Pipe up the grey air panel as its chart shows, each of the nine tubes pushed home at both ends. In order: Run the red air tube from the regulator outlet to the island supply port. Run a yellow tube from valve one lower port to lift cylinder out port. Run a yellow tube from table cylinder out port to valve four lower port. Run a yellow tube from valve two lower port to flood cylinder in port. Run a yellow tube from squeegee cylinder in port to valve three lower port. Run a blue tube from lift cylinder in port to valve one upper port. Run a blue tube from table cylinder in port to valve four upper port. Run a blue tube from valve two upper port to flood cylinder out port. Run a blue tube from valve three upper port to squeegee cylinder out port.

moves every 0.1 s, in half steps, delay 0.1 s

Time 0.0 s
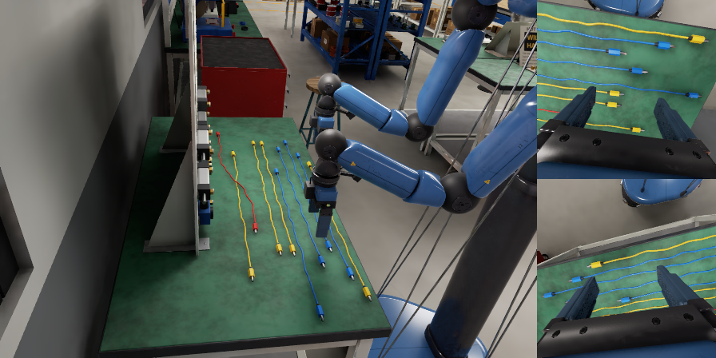C533 R553665566500600500509500400094e627630550 L540665461500600500509500400094e616625446

hold
B501497500
B505488502
B510476504
B514465505
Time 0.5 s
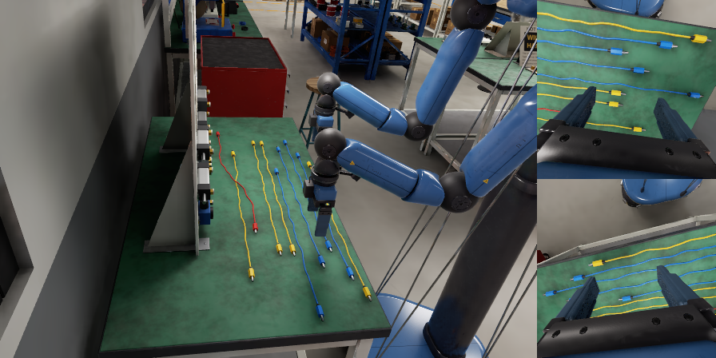C533 R552664567500600500510500400094e626630552 L539665462500600501509501400094e615625448

B518456505
B521449507
B523444508
L500500500 B523442508
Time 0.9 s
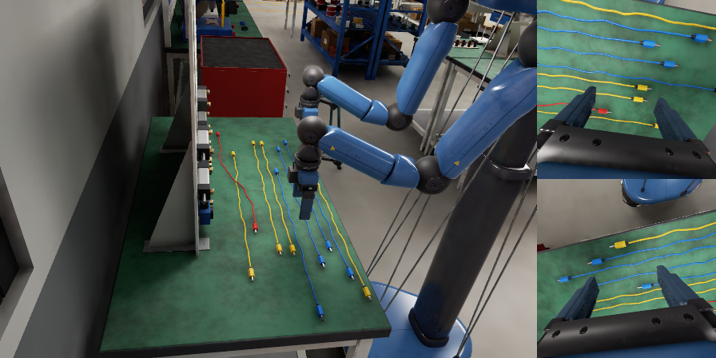C533 R539665586500600500512500401094e616630569 L529665481500600500511500401094e607625465

B523443508
B522447508
B520451507
B517458506
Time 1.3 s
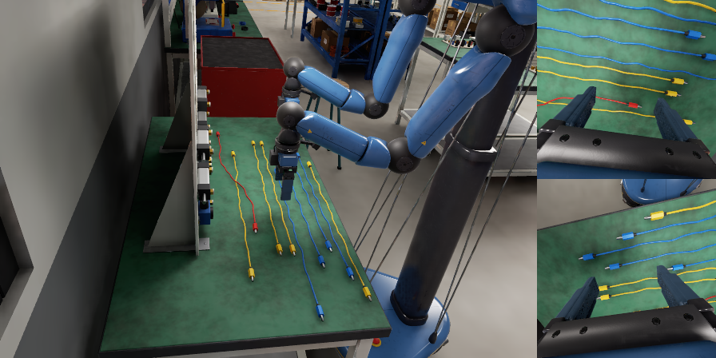C533 R525665607500600500514500401094e602630592 L517665501500600500514500401094e595625487

B513468504
B508479503
B504490502
hold
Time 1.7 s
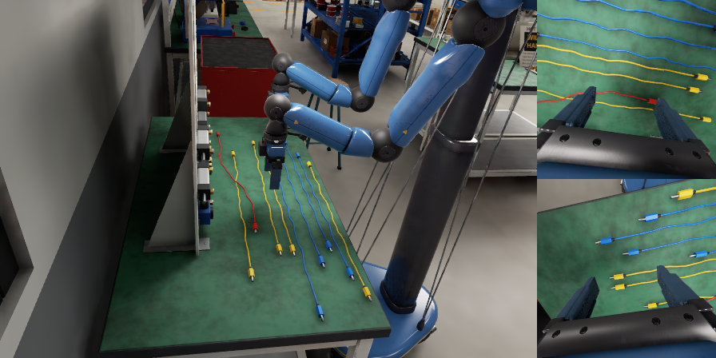C533 R516665618500600499515499401094e593630605 L510665512500600500515500401094e588625501

hold
hold
hold
hold
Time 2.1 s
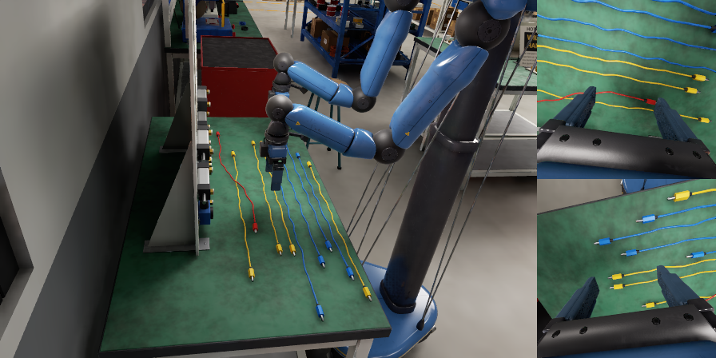C533 R517664616500600500515500401094e592630605 L511665510500600500515500401094e588625501

hold
hold
hold
hold
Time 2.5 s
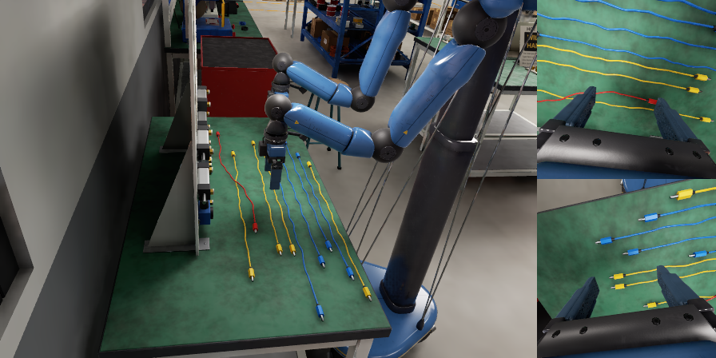C533 R517665617500600500515500401094e592630605 L510665512500600500515500401094e588625501

R489502504499506504460 L498502494499490504460
R472506510499514511460 L494506494497480509460
R458508514499520515460 L490508491496470514460
R449508519499526517460 L489508487496464518460
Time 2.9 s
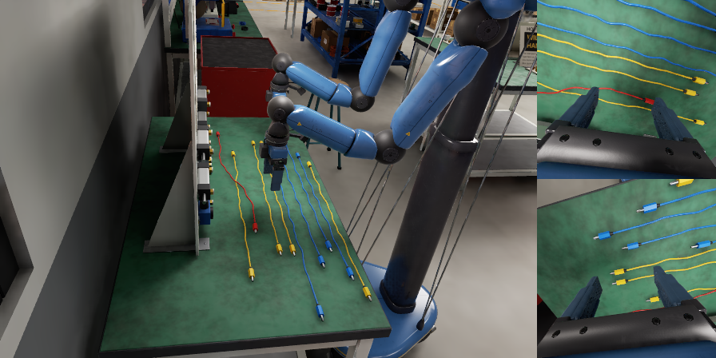C533 R513666618495600500508500400077e592630606 L510666510495600498525500403078e589625501

R443510519501530521460 L488512483492458520460
R437512521501532523500 L488512483490456520465
R436512522504534524500 L488512483488456521500
R434514522506534523500 L488514483487456519500
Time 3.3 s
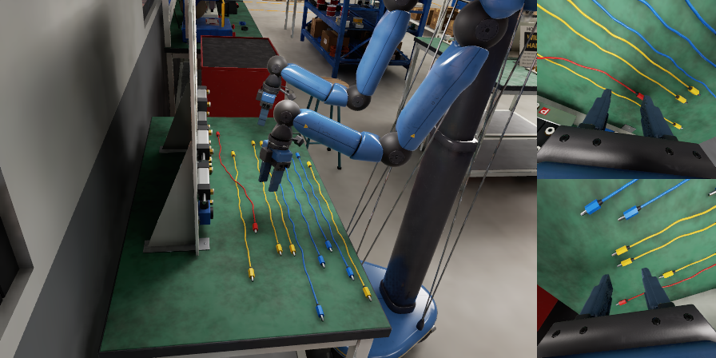C533 R500668623480598503485500401041e588630607 L507668506483598488555500416041e594627501

R434516522506532523500 L488516483485456518500
R432516525508534523500 L487516481484456516500
R434518522510534522500 L487516481484456514500
R433518520511534521500 L487516481481454513500
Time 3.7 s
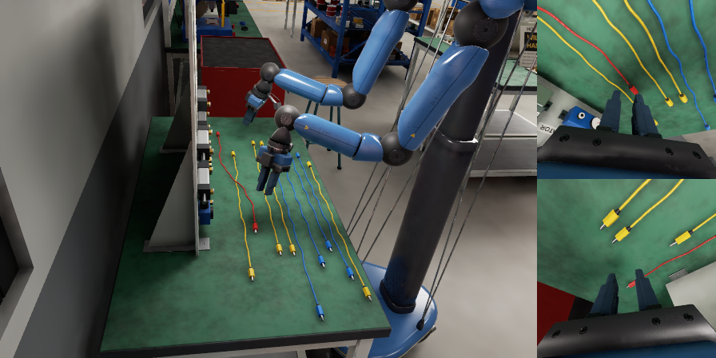C533 R485672628466593515460500408030e584629607 L504672502478593470580500440022e595627502

R434520522513534521500 L487518481480454511500
R434520524513534521500 L487522481480456509500
R437524525515534518500 L487524481481456506500
R436528524514532516500 L489526479481456506500
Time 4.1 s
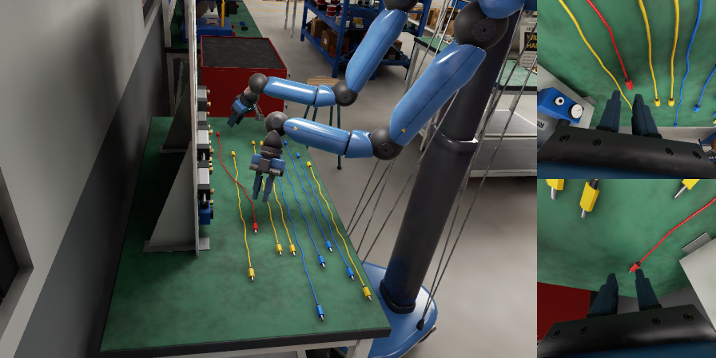C533 R470677633459585533437500422030e576626606 L501677498485585450596500471022e589625506

R442530522513530513500 L490528478482458504500
R454530520512526511500 L492530477485462501500
R468528517509518508500 L493532479490470501500
R481524513503512503500 L499530484494480500500
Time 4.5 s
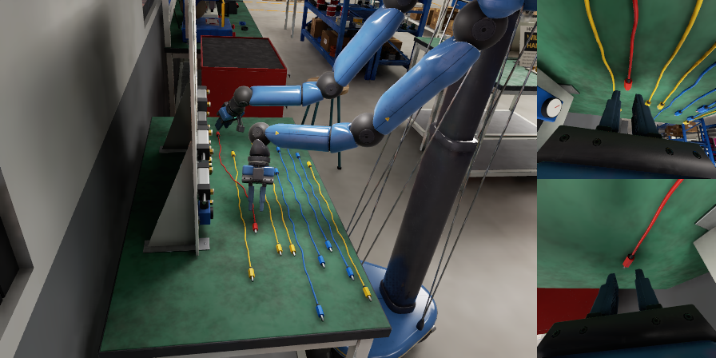C533 R458684637460577549422500437030e561620605 L499683493501578437600500502022e575617510

R494512506 L503516491498490501500
R501502502
R502498499
hold
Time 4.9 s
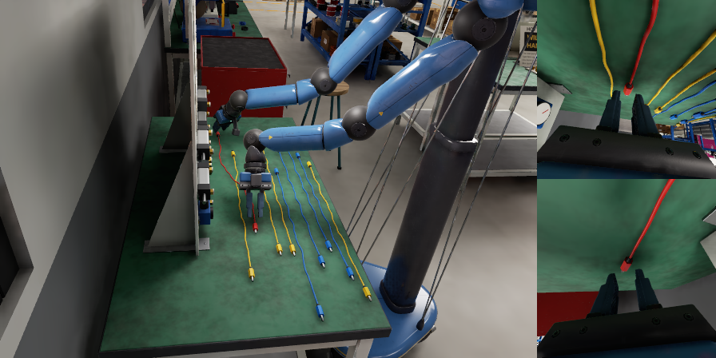C533 R457686639462577551420500440030e555616606 L499686491505576436600500509022e569613510

hold
hold
L498500501
R498500501 L499500503
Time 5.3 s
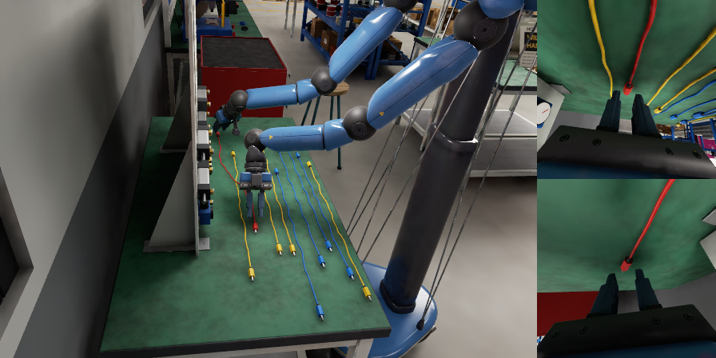C533 R457686639462577551420500440030e555616605 L499686491505577436600500508022e569613510

hold
hold
hold
R499512503 L503512484
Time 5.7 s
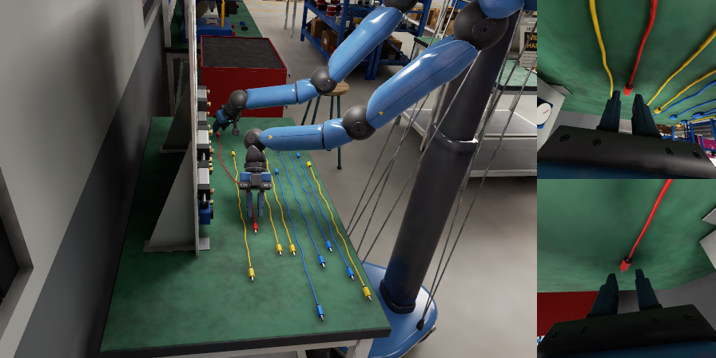C533 R456686639462577551420500440030e555616606 L499687492505577436600500508022e568613511

R497524505503500501500 L505524471
R496526508 L506526475
R494522506 L503522484
R496514506 L502514493
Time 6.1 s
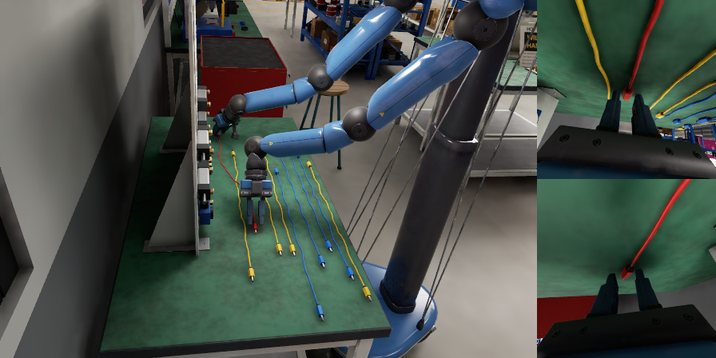C533 R455691640461576552420500440030e552614606 L500691487505577436600500508022e568613509

R499506503 L500506500500500500500
R503502501
hold
L500502500
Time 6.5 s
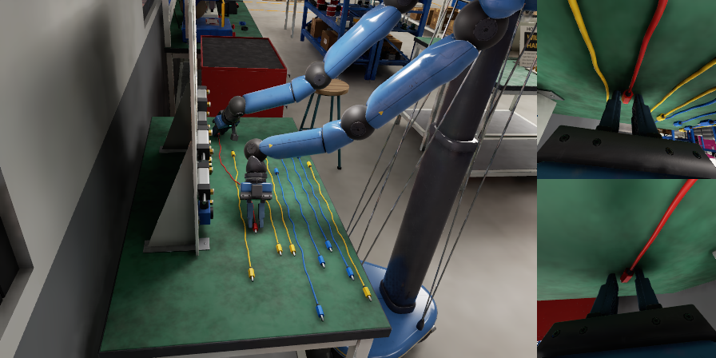C533 R455692640461576552420500440030e549612606 L500692486505576436600500508022e567612509

R500502500500500500470 L500502500502500499478
hold
hold
hold
R500502500
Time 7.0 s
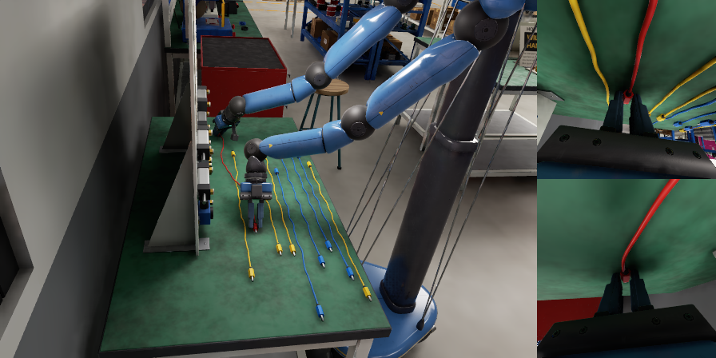C533 R455692640461576552420500440014e549612606 L500692486505577436600500508014e567612509

hold
hold
hold
R503478497499494498500 L499480503500508500500
R509452489499484498500 L500458506500518500500
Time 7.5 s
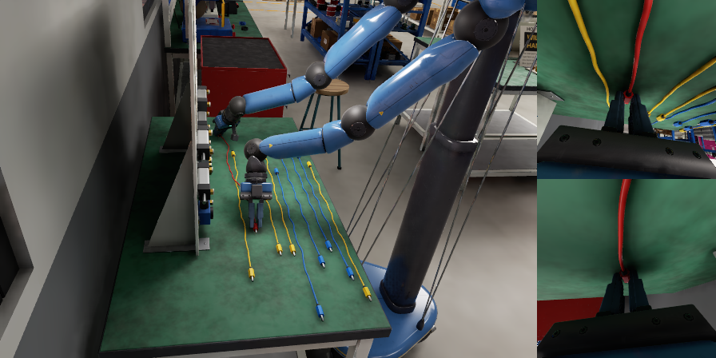C533 R455692640461576552420500440013e550612606 L500692486505577436600500507013e567612509

R516432480500478500500 L503444509498526501500
R528424471501476502500 L508436510498530501500
R538422458501472502500 L510430511500534500500
R549424444500468500500 L511428513500540500500
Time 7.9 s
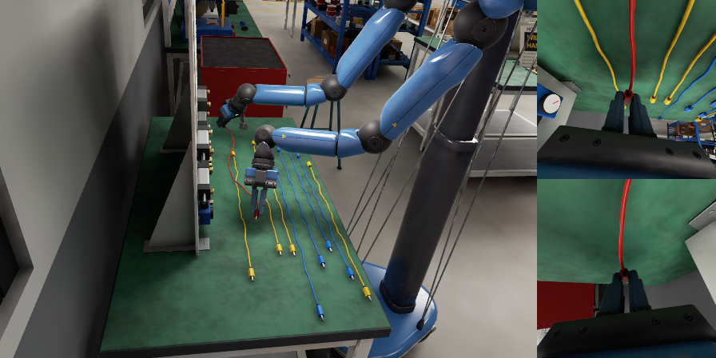C533 R460677635453576544432500427013e565622605 L501680489492577437599500487013e580621507

R557432432500466500500 L511430515497542499500
R563440424500468500500 L515434514497544499500
R568450418502470499500 L518442515498544501500
R570456413502470499500 L520450516500544500500
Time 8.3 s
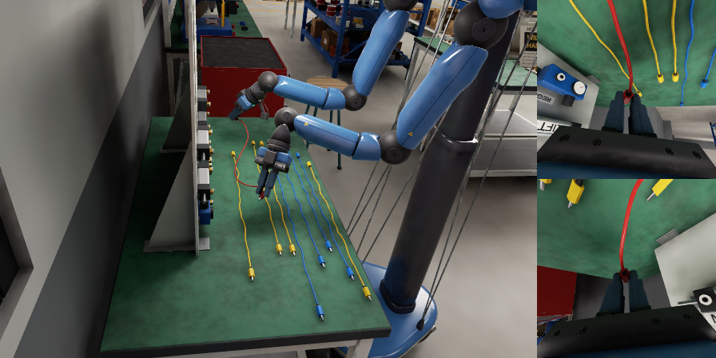C533 R473663620443576531452500412013e584629603 L504665492472577443590500455013e595627504

R567460410500470500500 L520454516500544500500
R561464406500470500500 L516458516500544500500
R554468397500470500500 L511462515500544500500
R546472392499472498500 L506466517500544500500
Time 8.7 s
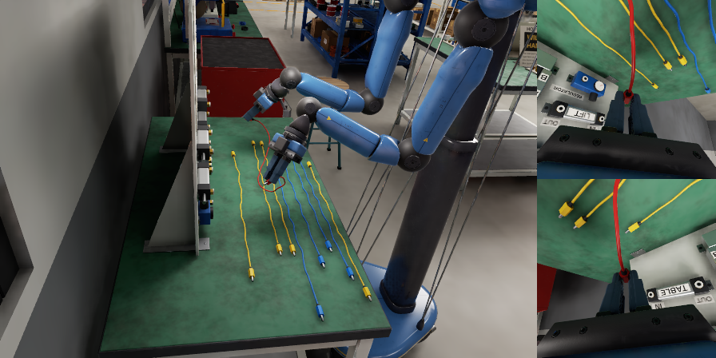C533 R488654599438576518473501404013e599631602 L508655496454577456569500428013e607630501

R534476387497472499500 L498472518500544500500
R522482383498472501500 L491476516500544500500
R511488380500472500500 L484486514501542502500
R499494378500474500500 L475496513501538502500
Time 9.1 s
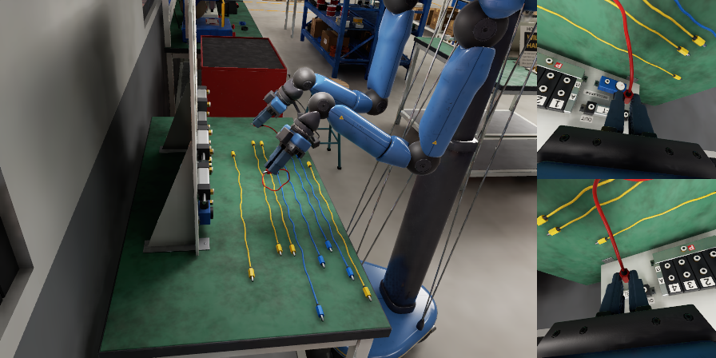C533 R496650575435576505494501400013e603631602 L507649500442577474541500409013e614631499

R488506384499476498500 L467510509500530500500
R475520394497480499500 L460522505500524500500
R463536413498484501500 L454536503500520500500
R456548437500488500500 L451546499500514500500
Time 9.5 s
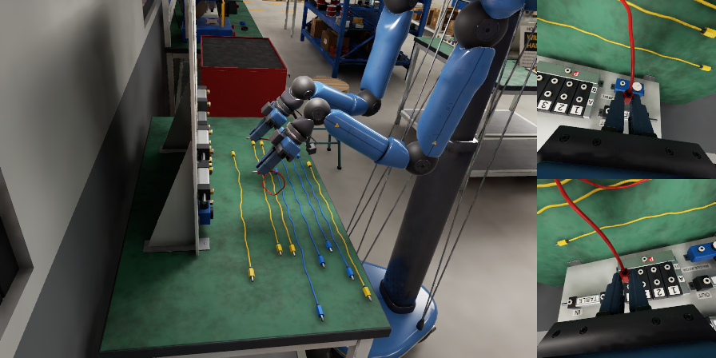C533 R492653551436577494510501401013e596631597 L499652501437577487520500402013e612631498

R459548461498492501500 L459544497
R466542480498496501500 L470536498500502500500
R478528492 L483522499
L496508499
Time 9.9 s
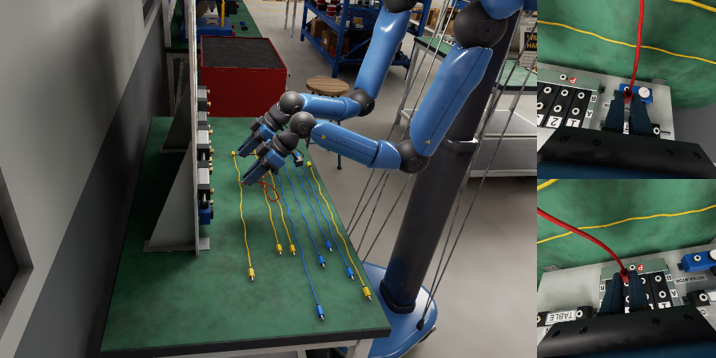C533 R484663543436577491515501401013e589629592 L490661501437577490515500401013e606630498

hold
hold
R500500500 L500500500
hold
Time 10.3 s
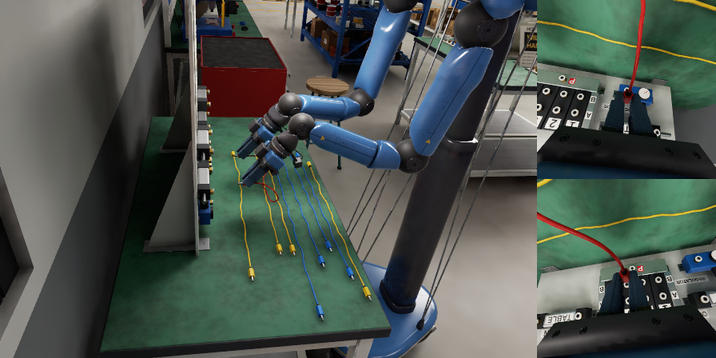C533 R484663543436577491515500401013e588629592 L490662501437577490516500401013e606630498

R497502499 L497502499
R492514496 L493514498500502500500
R485528494 L488528496
R478538492 L480540490
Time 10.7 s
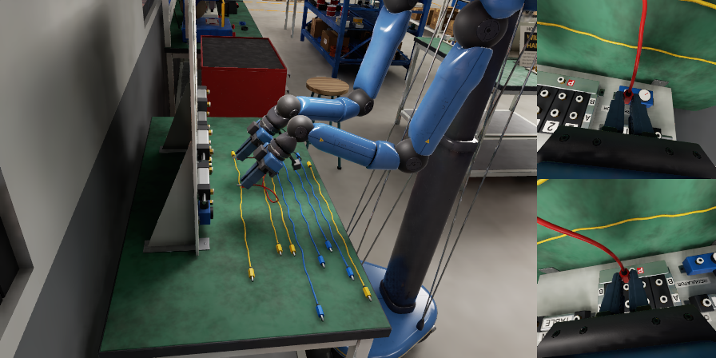C533 R483666543436577491515501401013e587629591 L489664500437577490515500401013e605630498

R473544490 L473548488
R469542489 L467546490
R465534491 L465536491501500502500
R468524492 L468524492
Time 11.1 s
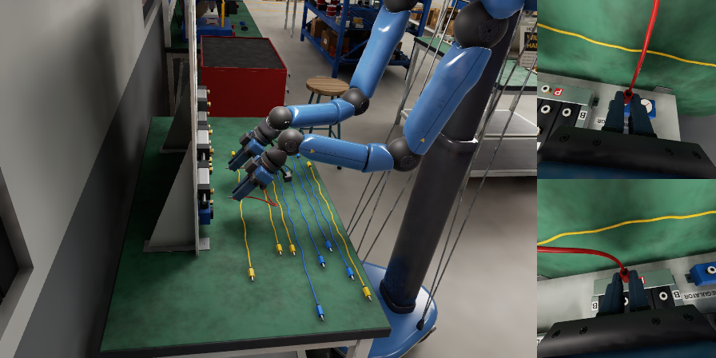C533 R476675540436577491515501401013e582627589 L482674498437577491515500401013e600629498

R472514492 L471514495
R477504495 L478506497
R480498498 L482500498
R482498498 L482498498
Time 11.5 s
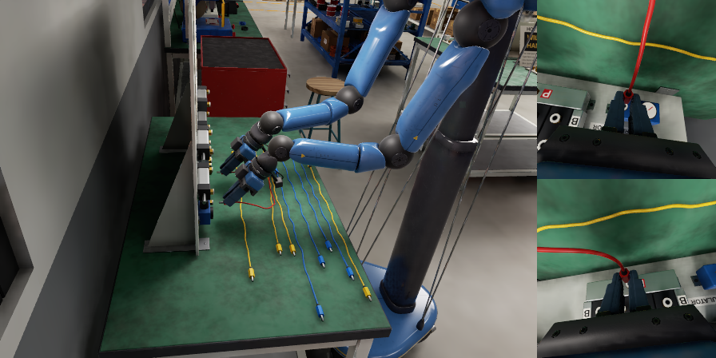C533 R470678539436577491515501401013e576625586 L476677497436576491515500401013e594627498

R482498498 L484500497
R482500498 L482498498
R482500498 L480498496
R480498496 L480500496
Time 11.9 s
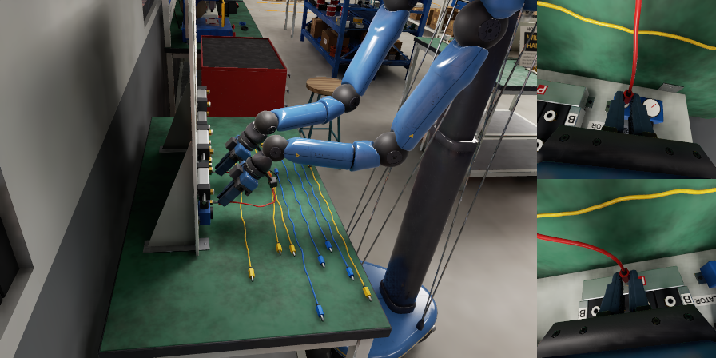C533 R466678538436577491515501401013e572623584 L472677496436576491515500401013e590626498

R476498498 L480500496
R474496498 L475500496
R475498500 L475500496
R474498498 L475500496
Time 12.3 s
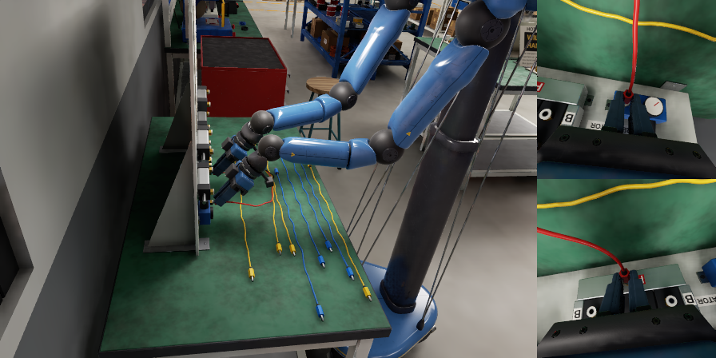C533 R464678538438578491515500401013e569621582 L470677496437577491515500401013e586624498

R474498498 L475500496
L478500497
hold
hold
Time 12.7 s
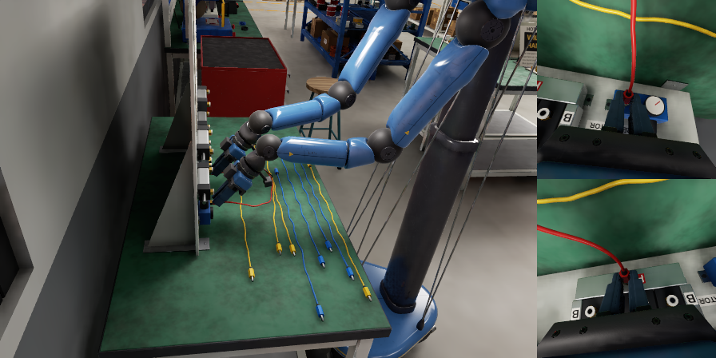C533 R462678538438578491515501401013e567620582 L469677495437578491515500401013e584623498

R487498500 L489500497
R494498502 L496500499
R499498503 L500500500
R501498504 L502500499
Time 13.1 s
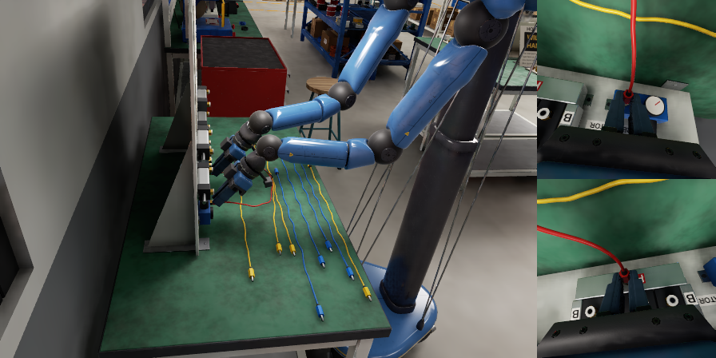C533 R462678538437577491515500401013e568621582 L469677495437577491514500401013e585624498

L502500499
hold
hold
R499498503500500500510 L500500500500500500510
R497498503500500500509 L498500501500500500509
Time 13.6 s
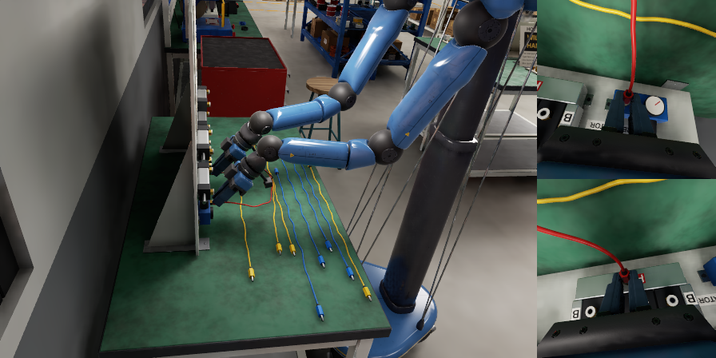C533 R462678538437577490515500401013e569621582 L469677495436576491514501401013e586624498

hold
R499498503
R506500504
R514504504
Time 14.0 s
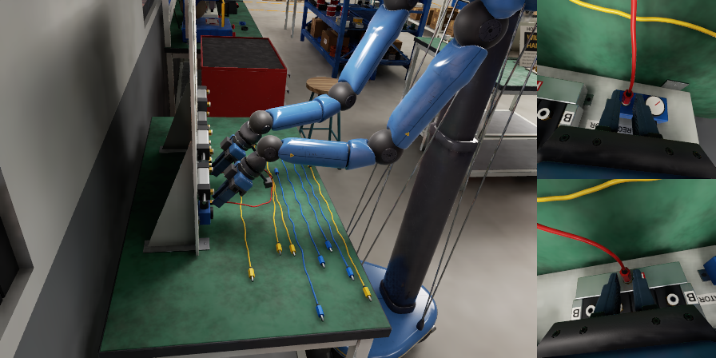C533 R462678538437577490515500401022e568621582 L469677495436576491514501401022e586624498

R511502501 L500498500
R506500500
hold
R500500500
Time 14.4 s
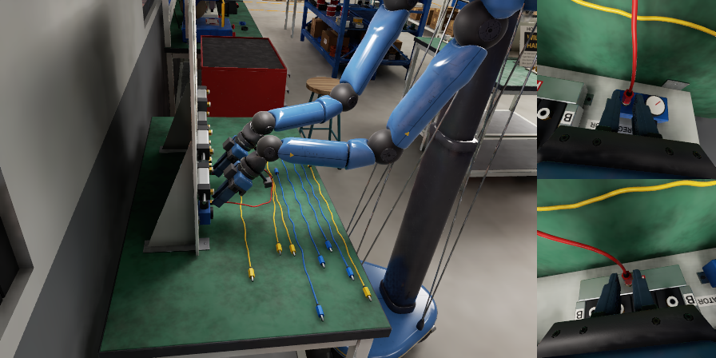C533 R464678538437577490515500401022e570622583 L469677496436576491514501401022e586624498

R497500499500500500478
hold
hold
R503498501
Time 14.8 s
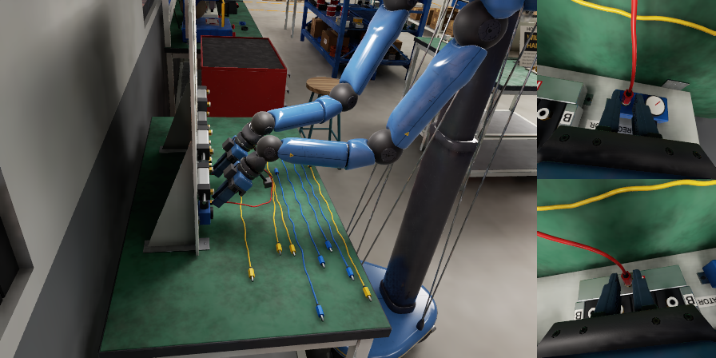C533 R464678538437577490515500401020e570622583 L469677495436576491514501401022e586624498

hold
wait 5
L503498501
hold
L503498501
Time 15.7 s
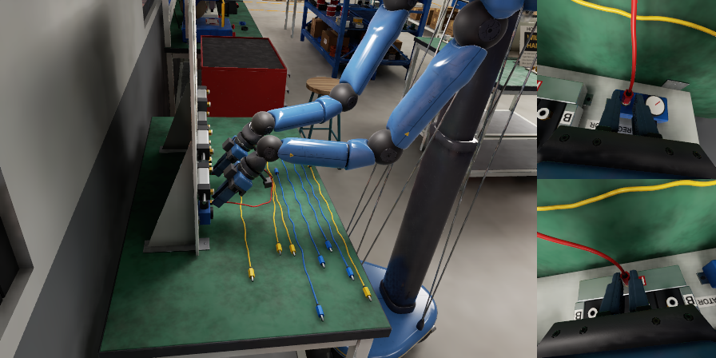C533 R464678538437577490515500401013e570622583 L469677495436576491514501401022e586624498

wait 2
R498498501
R494498500
R485498499
R478498499
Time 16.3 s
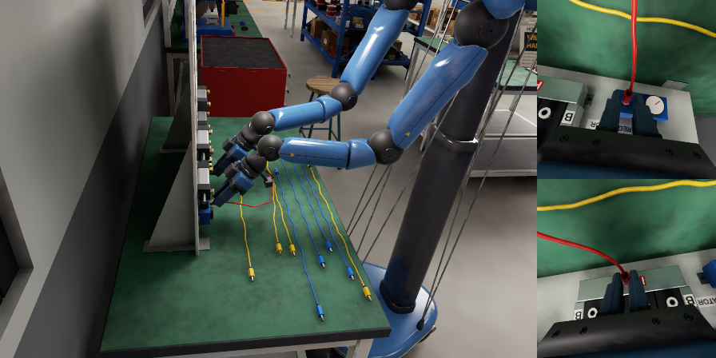C533 R464678538437577490515500401013e570621583 L469677496436576491514501401022e586624498

R476498498 L497502499
R474498498
hold
L494504500499500498500
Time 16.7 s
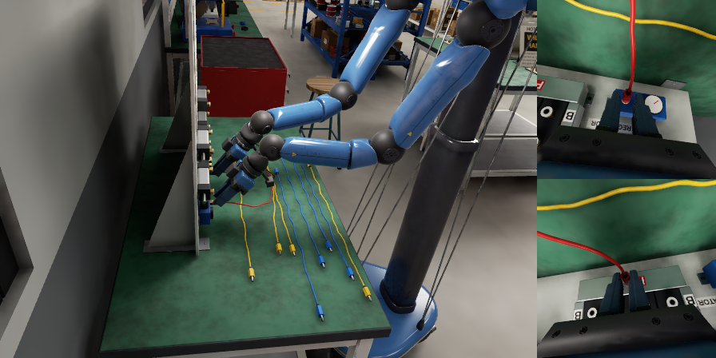C533 R464678538438578491515500401013e568621582 L470676496436576491514501401022e586624498

L494504500
hold
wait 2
L491506499
L489508499
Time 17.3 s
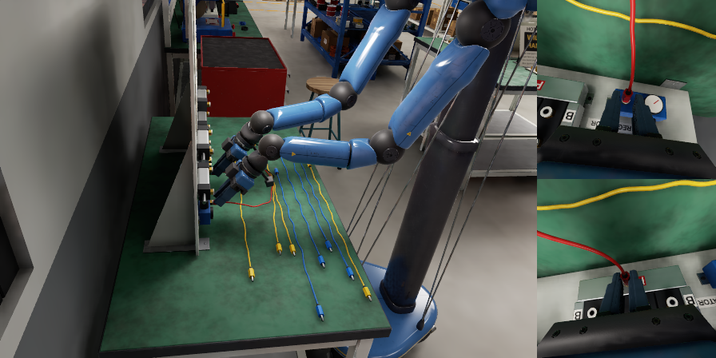C533 R464678538438578491515500401013e568621582 L470676496436576491514500401022e586624498

L487510500
hold
hold
hold
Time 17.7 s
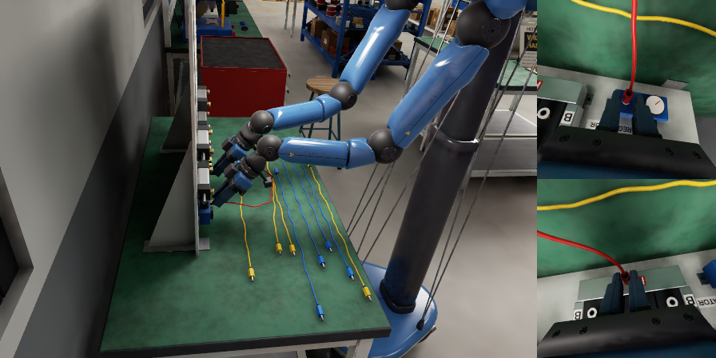C533 R464678538438578491515500401013e568621582 L469677496436576491514500401022e585624498

R483498499
R494498500
R498498501
R503498501
L502498499
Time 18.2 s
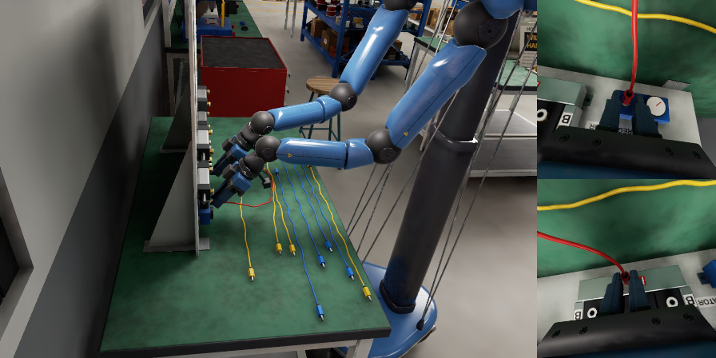C533 R464678538437577491515500401013e570622583 L468678495437577491514500401022e585624498

hold
hold
hold
hold
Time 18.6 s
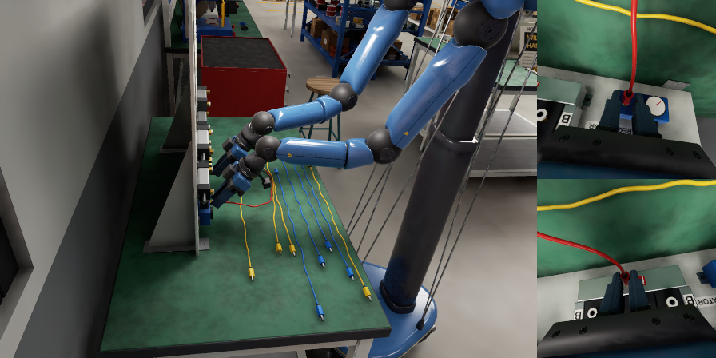C533 R464678538437577490515500401013e570622583 L468678495436577491514500401022e585624498

hold
L503498501
L507496502
L509494501
L507494502
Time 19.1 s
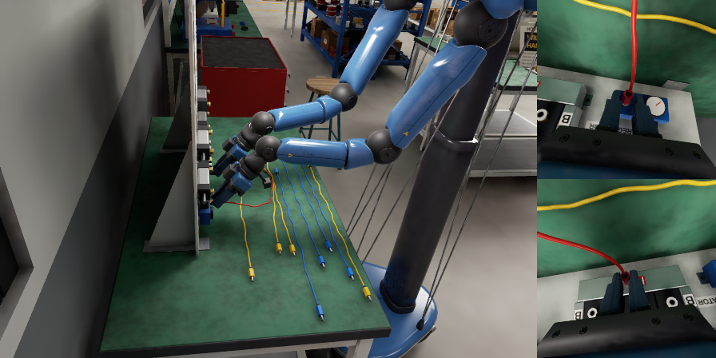C533 R464678538437577490515500401013e570622583 L468678495437577491514500401022e585624498

hold
hold
R503498501500502500510 L500498500
R503498501500502500509
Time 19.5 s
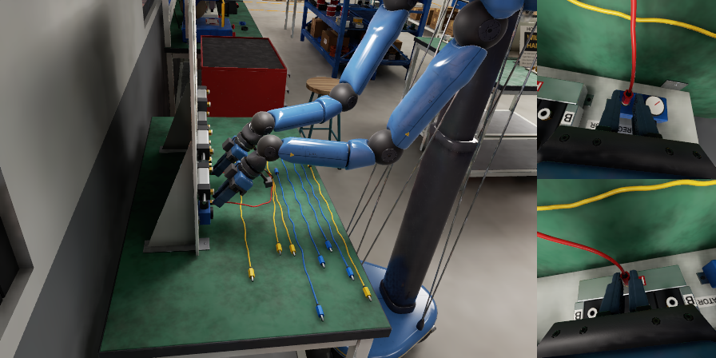C533 R464678538437577490515500401013e570622583 L469677496437577491514500401022e586624498

hold
hold
hold
hold
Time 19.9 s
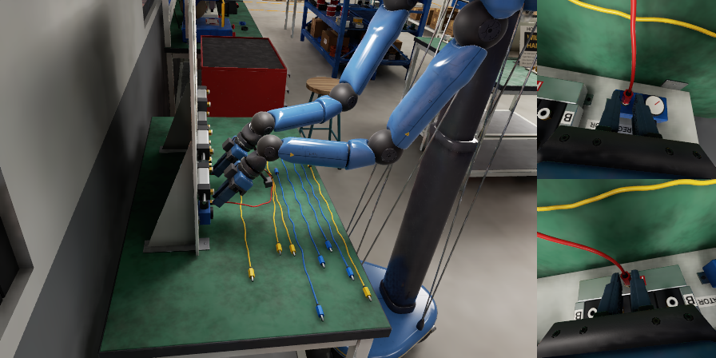C533 R464678538437577491515500401024e570622583 L469677495437577491514500401022e586624498

R503498501 L502498499
R515486501 L515486501
R533470504 L535470505
R553452507 L556452509
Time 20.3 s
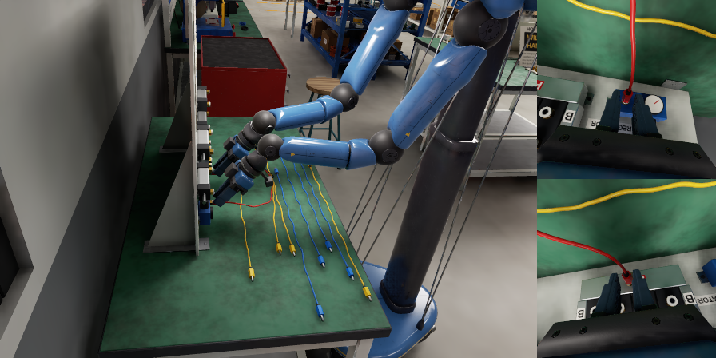C533 R465677538437577491515500401022e572623584 L470676496436577491514500401022e588625498

R566438509 L573436509
R575430511 L580428511
R577428510 L582428511500498500500
R566436514500506500500 L570440502500492500500
